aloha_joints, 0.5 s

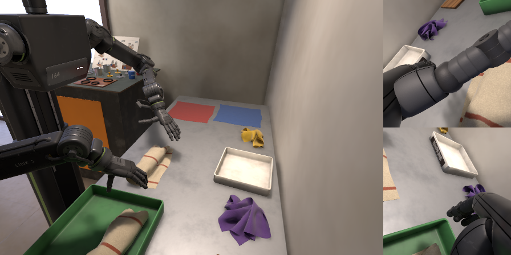R joints 5 43 -15 114 49 -65 -8, 458 -231 926, 0 0 -100, 82 58 0, 81, tips 12 -11 103, 18 88 105, 3 90 105, -10 91 102, -23 87 86. L joints 35 52 -69 117 31 -50 40, 427 124 893, -4 -6 -100, -86 51 0, 81, tips 102 -1 26, 22 -119 84, 4 -129 85, -14 -120 84, -32 -103 72. Torso joints 829. Base. Camera 755 -643 1383, -22 85 -48, 97 26 3
[0.607, 0.910, -1.201, 2.049, 0.539, -0.876, 0.697, 1.00, 0.102, -0.001, 0.026, 0.022, -0.119, 0.084, 0.004, -0.129, 0.085, -0.014, -0.120, 0.084, -0.032, -0.103, 0.072, 0.087, 0.753, -0.269, 1.991, 0.853, -1.133, -0.140, 1.00, 0.012, -0.011, 0.103, 0.018, 0.088, 0.105, 0.003, 0.090, 0.105, -0.010, 0.091, 0.102, -0.023, 0.087, 0.086, 0.829, 0.000, 0.000, 0.000]

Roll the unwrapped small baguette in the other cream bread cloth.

[0.212, 0.746, -1.150, 2.168, -0.303, -1.065, 1.150, 1.00, 0.102, 0.000, 0.027, 0.022, -0.119, 0.084, 0.004, -0.128, 0.086, -0.014, -0.120, 0.084, -0.032, -0.103, 0.072, 0.088, 0.753, -0.269, 1.990, 0.852, -1.133, -0.141, 1.00, 0.012, -0.011, 0.103, 0.018, 0.089, 0.103, 0.003, 0.090, 0.105, -0.010, 0.090, 0.102, -0.024, 0.088, 0.086, 0.829, 0.000, 0.000, 0.000]
